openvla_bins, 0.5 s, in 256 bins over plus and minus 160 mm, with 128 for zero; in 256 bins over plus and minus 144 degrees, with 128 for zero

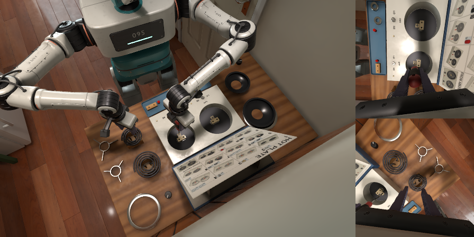R -212 45 887, 1 37 93, -91 -37 16, 45. L 4 27 910, 1 38 92, 65 70 -30, 32. Base. Camera 1809, -1 -38 -93

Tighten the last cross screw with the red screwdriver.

128 128 128 128 128 128 91 128 127 128 129 149 179 45 128 128 128
